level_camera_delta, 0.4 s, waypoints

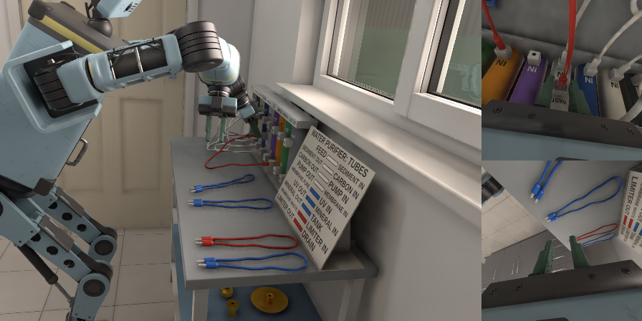R -49 344 1104, -2 86 -51, 100 -1 -5, 28. L 96 408 1409, 52 85 10, -18 0 98, 27. Base. Camera 524, 3 35 94, 100 -8 0

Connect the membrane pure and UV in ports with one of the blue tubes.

R499502499500502500500 L499498500500500499501 B500500500
